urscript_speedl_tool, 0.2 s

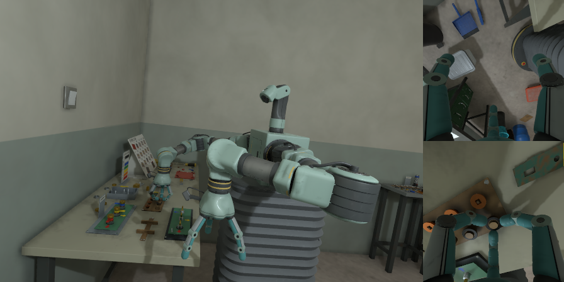R -219 476 1213, 0 100 0, 82 0 58, 25, tips 0 -21 133, 18 10 133, -18 10 133. L 40 338 586, 0 100 0, -14 0 99, 142, tips 0 82 147, 71 -41 147, -71 -41 147. Base. Camera 488, 1 11 99, 99 -11 0

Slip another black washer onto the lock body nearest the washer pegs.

speedl(in_tool([0.000, 0.000, 0.000, 0.00, 0.00, 0.00]), a=5) # right
rq_move(212) # right
set_thumb([0.000, -0.007, 0.000]) # right
set_index([0.005, 0.000, 0.000]) # right
set_middle([0.000, 0.000, 0.000]) # right
speedl(in_tool([0.000, 0.000, 0.000, 0.00, 0.00, 0.00]), a=5) # left
rq_move(0) # left
set_thumb([0.000, 0.000, 0.000]) # left
set_index([0.000, 0.000, 0.000]) # left
set_middle([0.000, 0.000, 0.000]) # left
set_base([0.000, 0.000, 0.00])
